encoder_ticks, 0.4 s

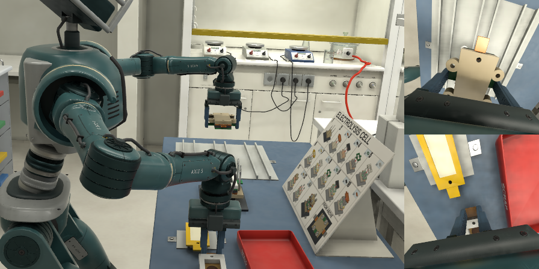R joints 70 79 -87 122 78 -78 -38, 348 -336 35, 0 1 -100, 99 -13 -1, 23. L joints 82 57 -77 87 -94 96 -67, 504 345 139, 0 -1 -100, 99 -13 0, 95. Torso joints 382. Base. Camera 128 -1343 619, 17 94 -29, 99 -16 5
2847,2943,1053,3434,2938,1165,1610,23,2981,2693,1177,3041,974,3145,1281,95,382,0,0,2048

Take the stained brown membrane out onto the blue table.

2815,2931,1037,3417,2904,1202,1616,0,2982,2693,1178,3042,974,3147,1282,85,382,0,0,2048
